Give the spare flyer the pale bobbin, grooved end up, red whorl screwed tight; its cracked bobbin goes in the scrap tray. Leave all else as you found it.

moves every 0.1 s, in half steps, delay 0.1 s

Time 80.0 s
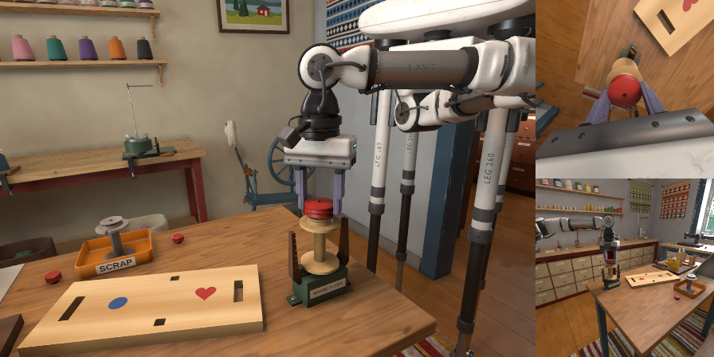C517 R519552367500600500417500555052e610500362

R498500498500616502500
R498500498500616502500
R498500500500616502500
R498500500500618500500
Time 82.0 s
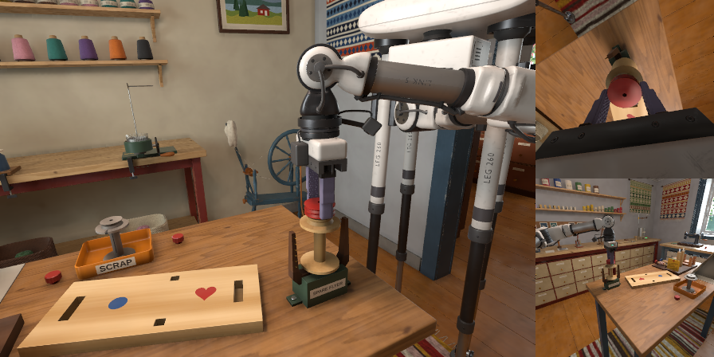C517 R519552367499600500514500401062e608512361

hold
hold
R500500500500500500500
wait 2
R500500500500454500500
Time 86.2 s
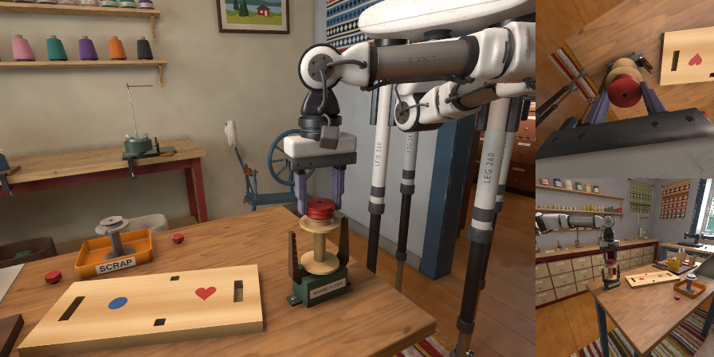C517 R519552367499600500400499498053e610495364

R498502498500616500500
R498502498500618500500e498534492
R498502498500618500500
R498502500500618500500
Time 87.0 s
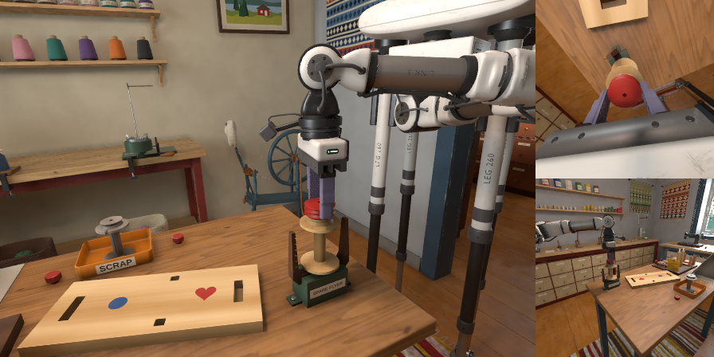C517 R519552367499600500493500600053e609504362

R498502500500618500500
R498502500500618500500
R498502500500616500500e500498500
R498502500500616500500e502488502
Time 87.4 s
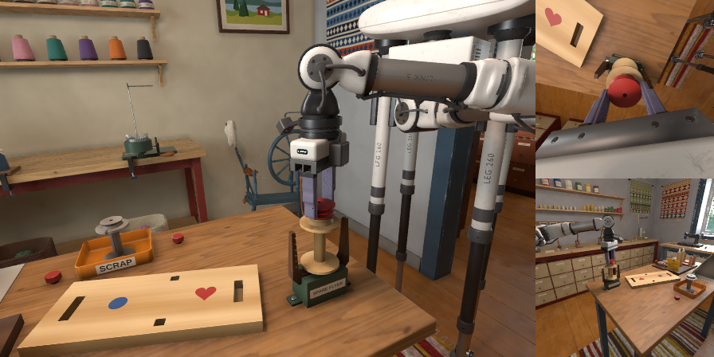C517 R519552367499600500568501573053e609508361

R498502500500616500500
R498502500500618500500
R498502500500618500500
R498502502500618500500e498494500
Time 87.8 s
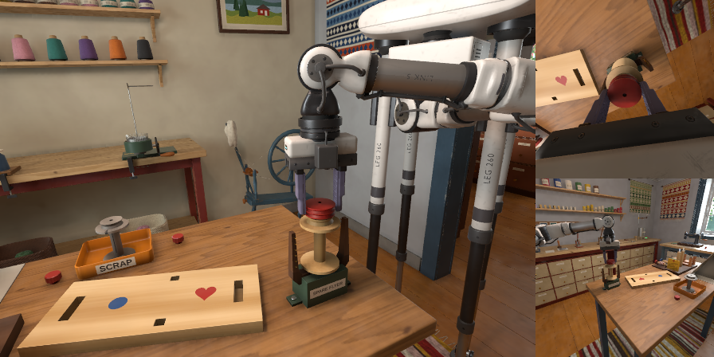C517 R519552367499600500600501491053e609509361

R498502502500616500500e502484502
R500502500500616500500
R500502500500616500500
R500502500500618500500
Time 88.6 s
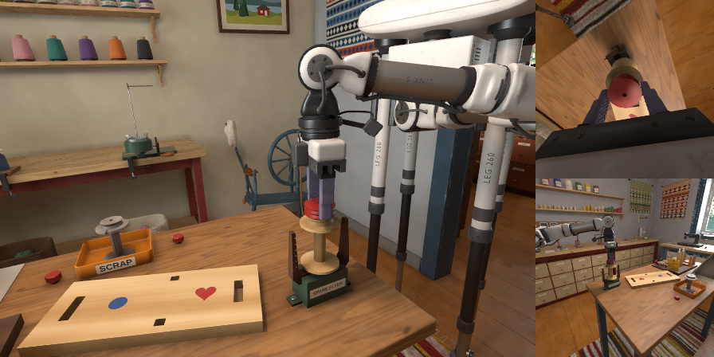C517 R519552367499600500513500401062e609510361

hold
R500500500500500500500
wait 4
R500500500500454500500
R500500500500410500500
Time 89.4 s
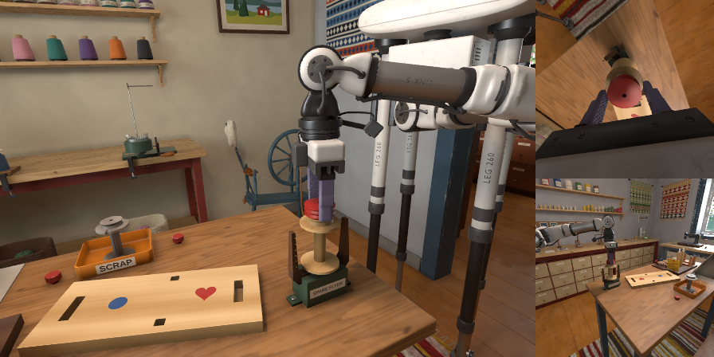C517 R519552367499600500513500401062e609510361

R500498500500386500500
R500498500500384500500
R500500500500382500500
R500500500500382500500
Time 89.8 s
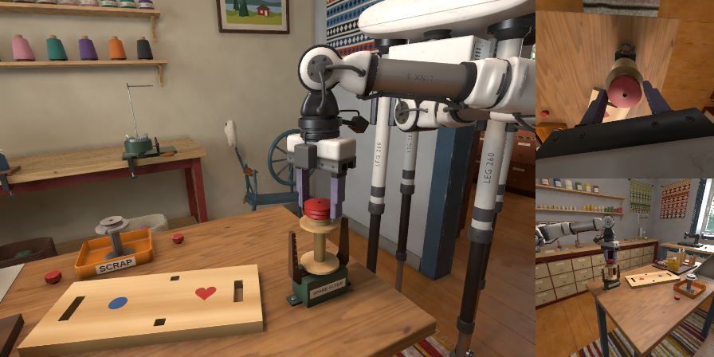C517 R519552367499600500572500431062e609507361

R500500500500382500500
R500500500500382500500
R500500500500384500500
R500500500500384500500
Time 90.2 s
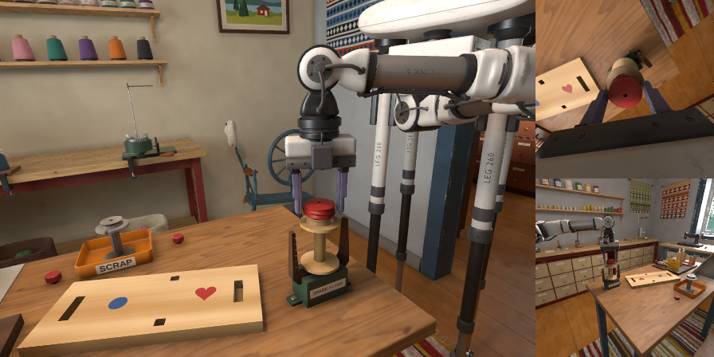C517 R519552367499600500600501506062e609503362

R500500500500382502500
R500500500500382500500
R500500500500384500500
R500498500500384500500
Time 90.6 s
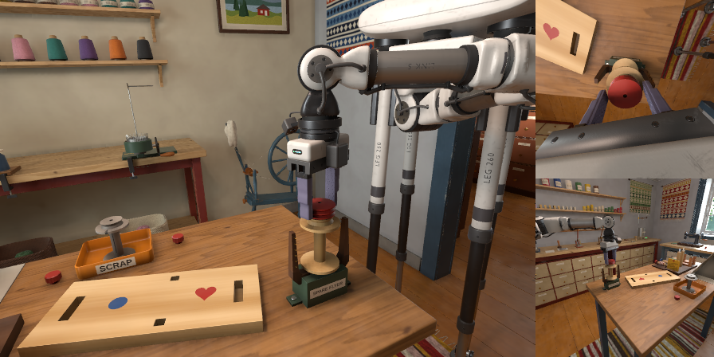C517 R519552367499600500564501577062e610498363

R500500500500382502500
R500500500500382500500
R500500500500384500500e500476508
R500500500500384500500e500502500
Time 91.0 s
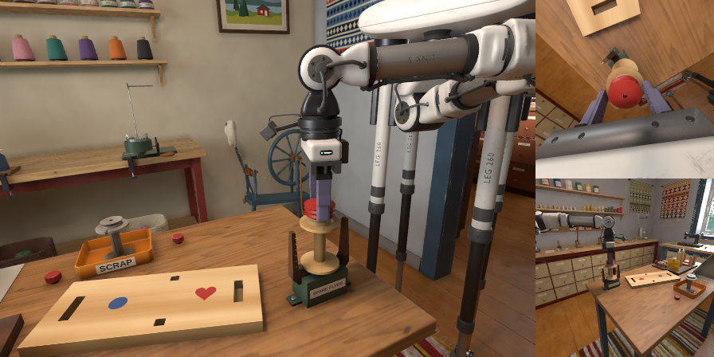C517 R519552367499600500488500599062e610492365

R500500500500382500500e502506498
R500500500500382500500
R500500500500384500500e500500500
R500500502500384500500e500504500
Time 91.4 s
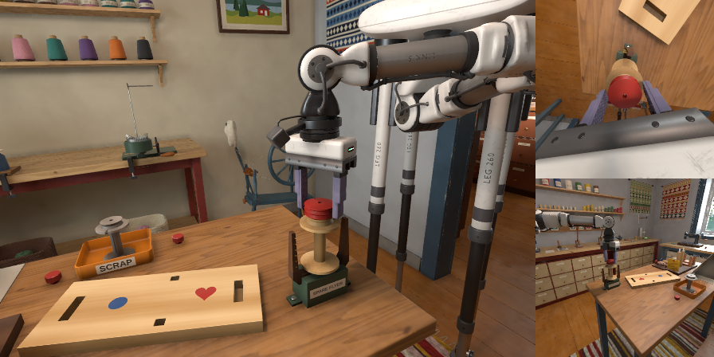C517 R519552367499600500414499551062e610490365

R500500500500382500500e500500500
R500498500498382500500e500500500
R500498500500384500500
R500502500500384500500e498484506
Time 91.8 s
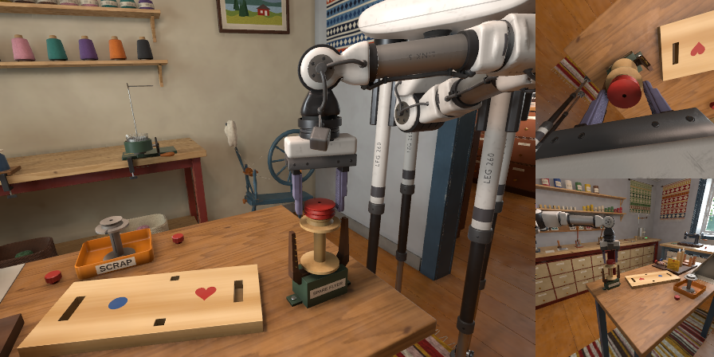C517 R519552367499600500404499473062e610491365

R500500498500382500500e498492502
R500500502500390500481e500506498
R500500500500426500500
R500500500500474500500
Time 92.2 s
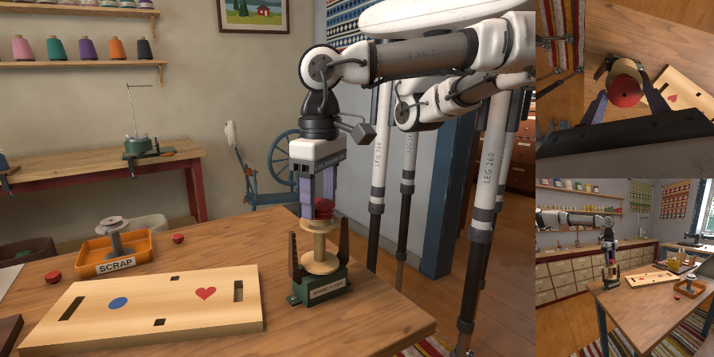C517 R519552367499600500450499413062e610490366

R500500500500536500500
R500500500500586500500
R500500500500612500500
R500500500500616500500
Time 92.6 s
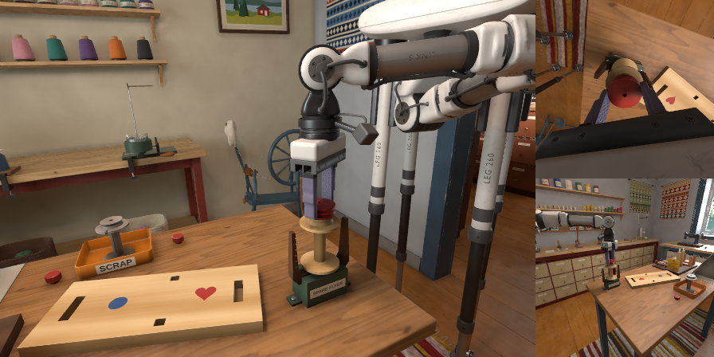C517 R519552367499600500433499426053e610491365

R500500500500616500500e500534490
R498500500500618500500
R498500500500618500500
R498500500500618500500
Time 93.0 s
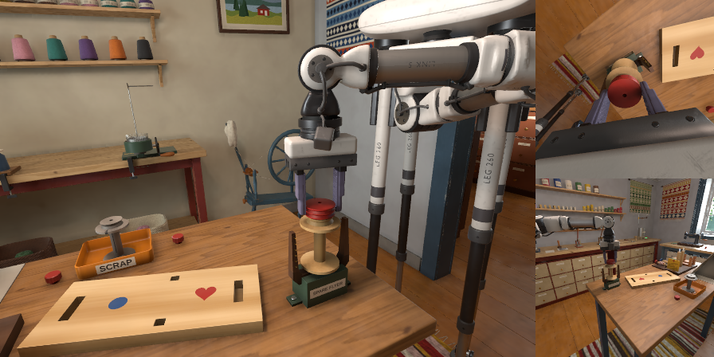C517 R519552367499600500400499508053e610499363

R500500500500616500500
R498500500500616500500
R498500500500616500500
R498500500500618500500
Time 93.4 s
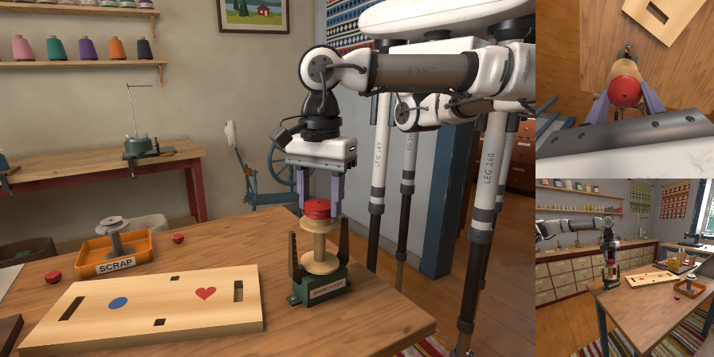C517 R519552367499600500430499571053e610502362

R498500500500618500500e494528494
R498500500500616500500
R498500500500616500500
R498500500500618500500
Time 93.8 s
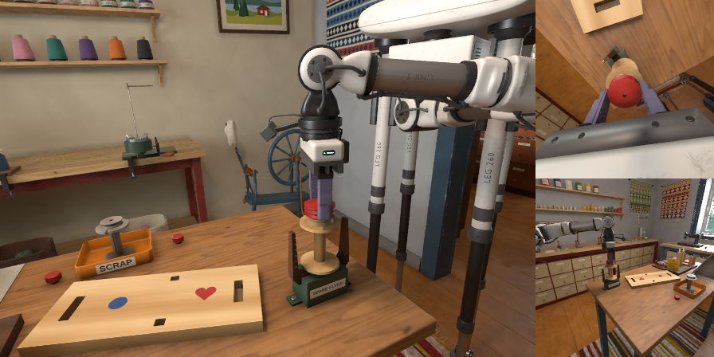C517 R519552367499600500513500599053e609508361

R498500500500618500500e498488502
R498500500500616500500
R498500500500616500500
R498500500500618500500
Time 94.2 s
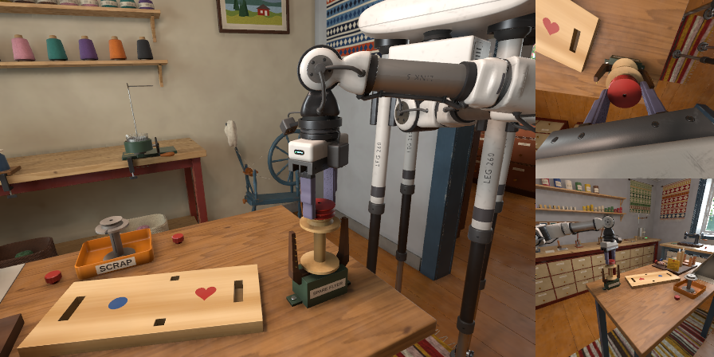C517 R519552367499600500575501566053e609507361

R498500500500618500500e502500500
R498500500500616500500e502478504
R498500500500616500500
R498500500500618500500
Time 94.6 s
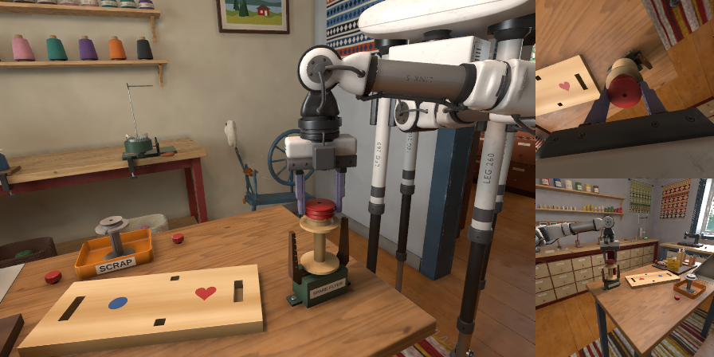C517 R519552367499600500600501491053e609507361

R498500500500618500500
R498500500500616500500
R498500500500616500500
R500500500500610500510
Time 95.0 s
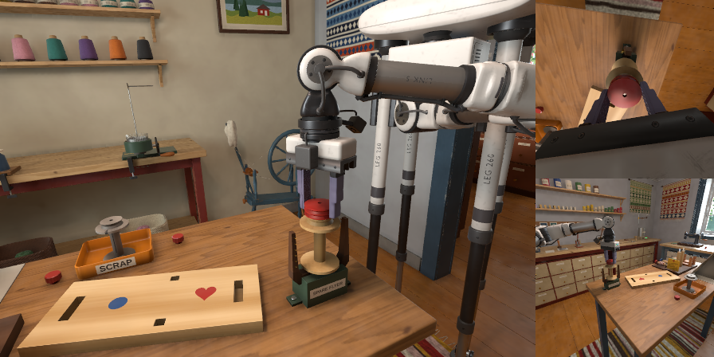C517 R519552367499600500562500422053e608510361

R500500500500576500500
R500500500500536500500
R498500500500510500500
hold
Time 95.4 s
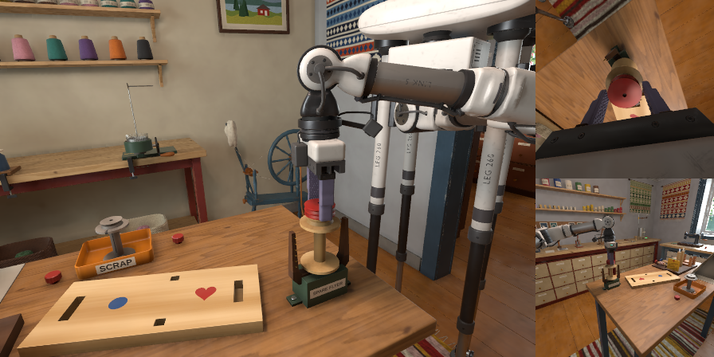C517 R519552367499600500512500401063e608512361

R500500500
hold
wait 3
R500500500500458500500
R500500500500414500500
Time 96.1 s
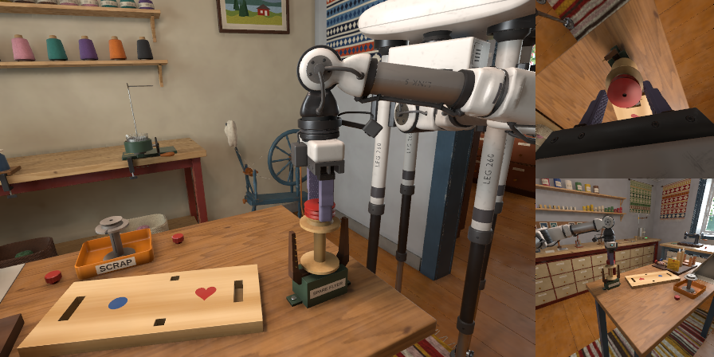C517 R519552367499600500512500401063e608512361

R500500500500390500500
R500500500500388500500
R500500500500388500500
R500500500500388500500
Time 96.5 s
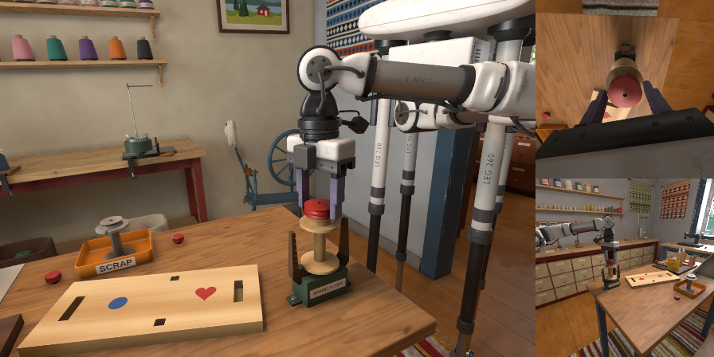C517 R519552367499600500570500429063e609509361

R500500500500388500500
R500500500500386500500
R500500500500388500500
R500500500500388502500
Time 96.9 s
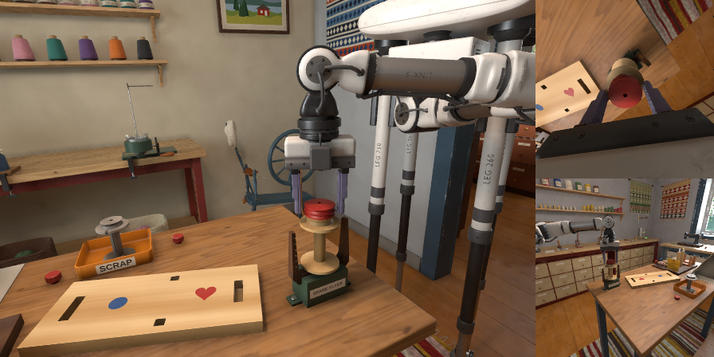C517 R519552367500600500600500510063e609503362

R500500500500388500500
R500500500500388500500
R500500500500388500500e502480504
R502500500500388500500
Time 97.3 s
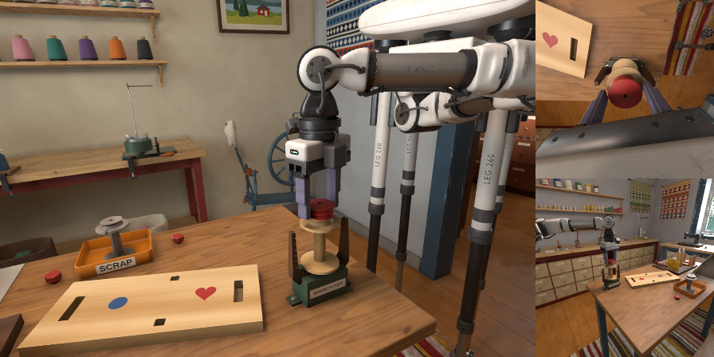C517 R519552367500600500564500577063e610499363

R500500500500388500500
R500500500500388500500
R500500500500388500500
R500500500498388500500
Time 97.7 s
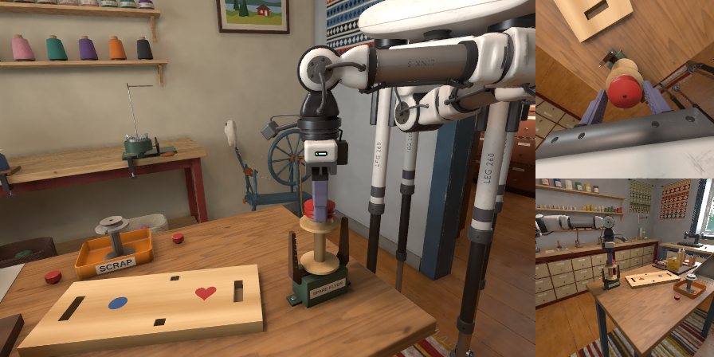C517 R519553367500600500492500600063e610494364

R500498500498388500500
R500500500500394500480e500488504
R500500500500428500500
R500502500500474500500
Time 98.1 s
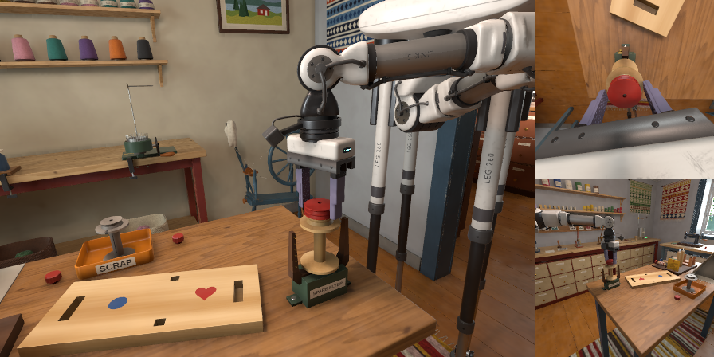C517 R519552367500600500432500573063e610490366

R500498500500532500500
R500500502500574500500
R500500500500598500500
R500500500500602500500
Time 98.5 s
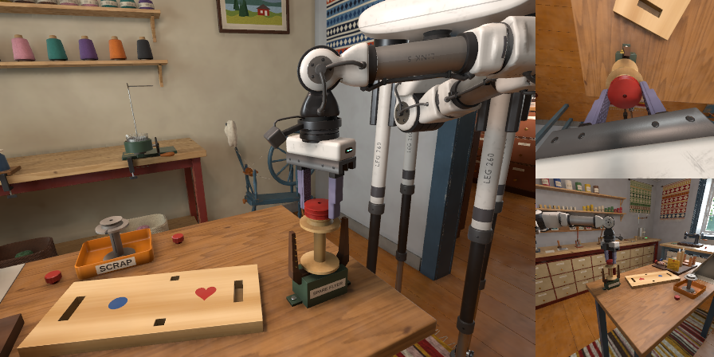C517 R519553367500600499440500580052e610492365

R500500500500602500500
R500500500502602500500
R500500500500602500500
R500500500500602500500
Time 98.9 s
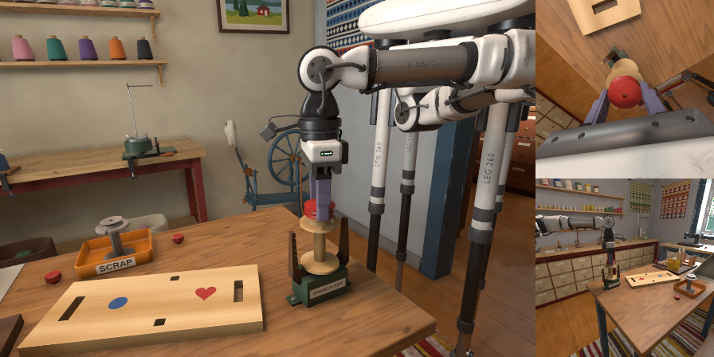C517 R519553367499600500515501599052e610498363

R500500500502602500500e496532492
R500500500500602500500
R500500500500602500500
R500500500500600500500
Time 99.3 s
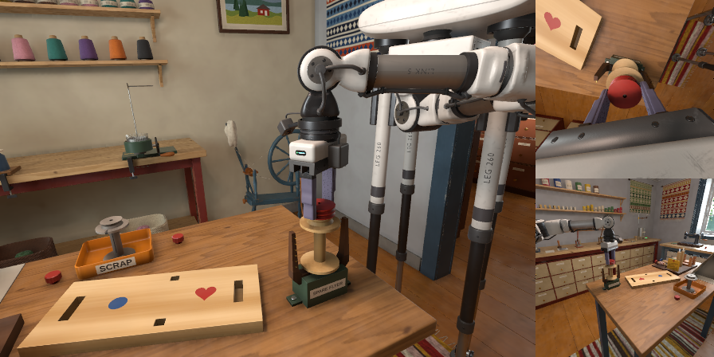C517 R519553367499600499570501571052e610503362

R500500500500586500500
R500500498500570498500
R500500498500562498500
R500500498500560500500
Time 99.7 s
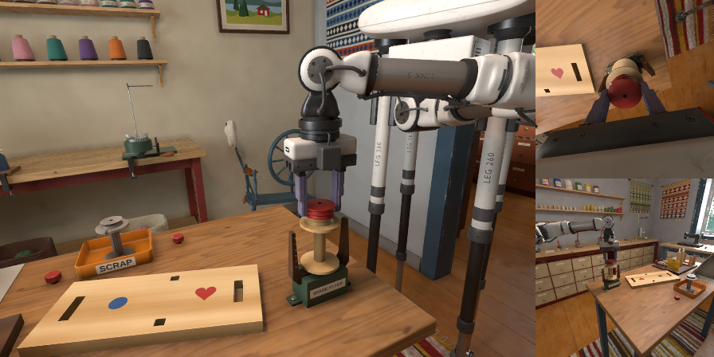C517 R519553367499600500598501519052e609506361

R500500498500560500500
R498500498500560498500
R498498498500560500500
R498498498500558500500
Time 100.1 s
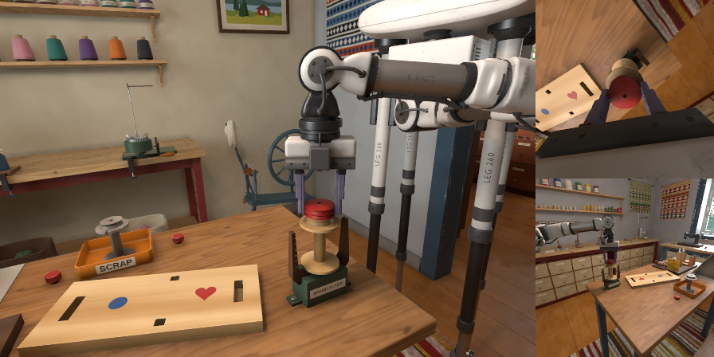C517 R519553367499600500597501478052e609508361

R498498498500538500500
R500500502500520500500
hold
hold
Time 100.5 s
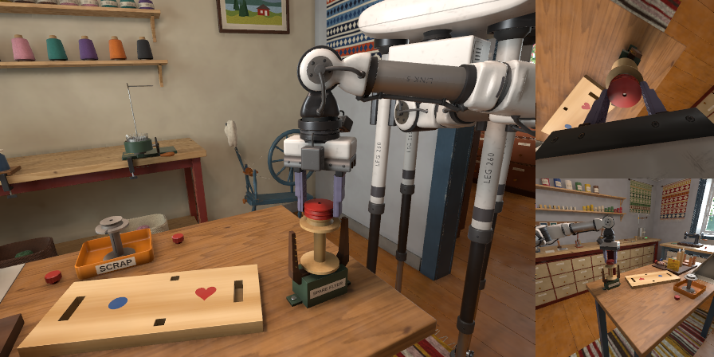C517 R519553367499600500588501453053e609509361

R500500502500502500527
hold
hold
hold
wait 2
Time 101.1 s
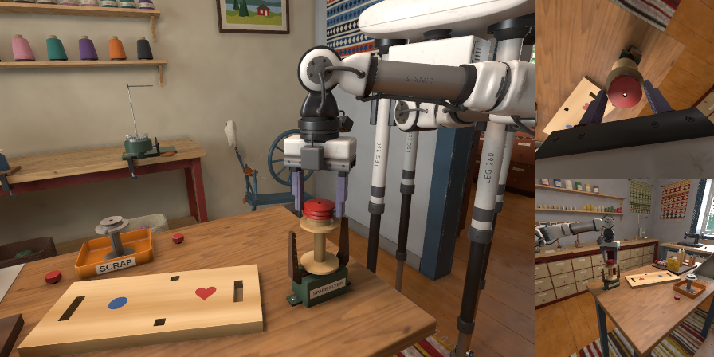C517 R519553367499600500588501453078e609509361

R500496498
R500480500e500476504
R500460500e500452508
R504436504e503440512
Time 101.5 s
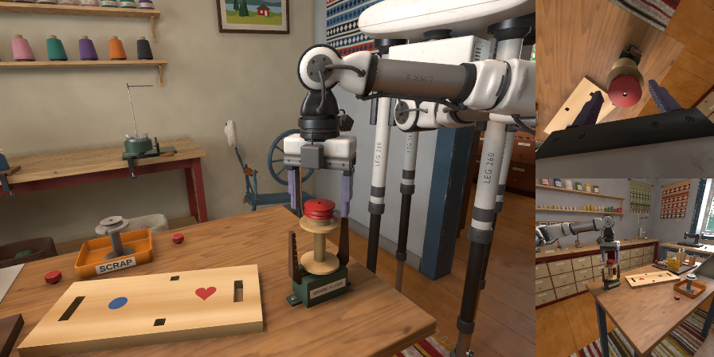C517 R519550367499600500588501452080e609504362

R508418510
R517416517
R523422523
R523442521
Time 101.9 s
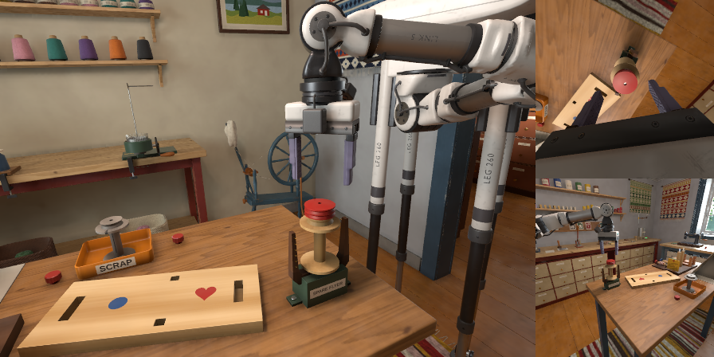C517 R520536369499600500588501452080e610496363

R517460517
R508482510
hold
hold
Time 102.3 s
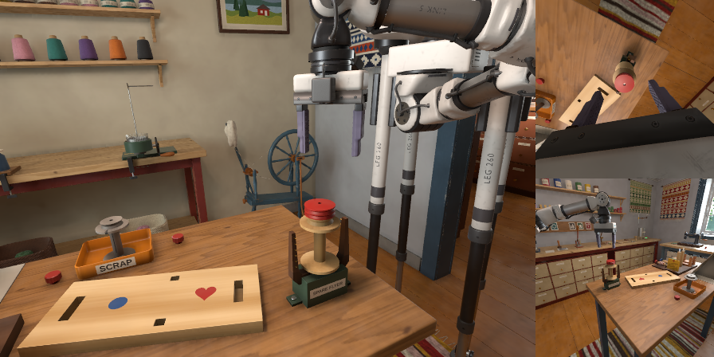C517 R524527372499600500588501452080e612492365

hold
hold
R500500500
hold
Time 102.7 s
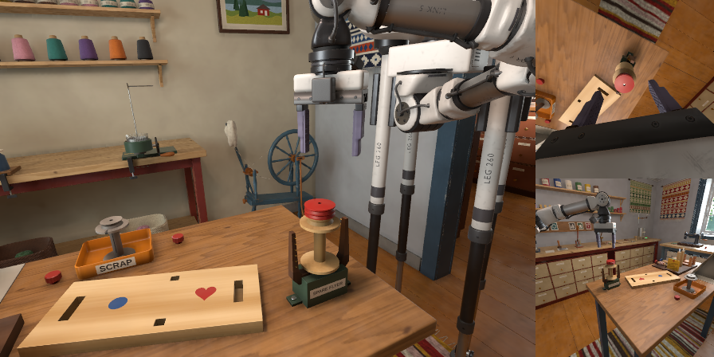C517 R524528372499600500588501452080e612492365

hold
hold
hold
hold
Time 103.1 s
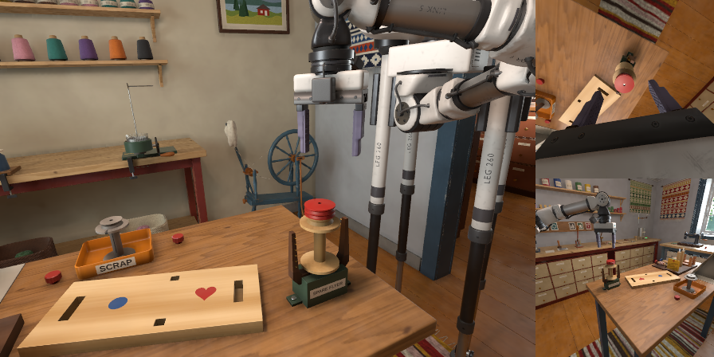C517 R524527372499600500588501452080e612492365

done
